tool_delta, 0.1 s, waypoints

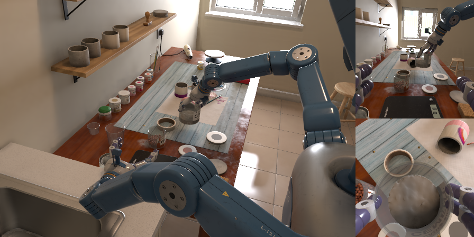R 94 664 1157, -28 85 45, 84 -1 54, 84, tips 0 -53 146, 12 47 147, -12 49 147. L -102 603 761, 32 0 95, 95 0 -32, 111, tips 0 65 145, 12 -64 147, -12 -64 147. Camera 832, 3 53 84, 100 -5 0

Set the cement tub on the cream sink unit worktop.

R482427450519499470485t500527497i500478498m500478498 L500499500500500500501t500500501i500500500m500500500
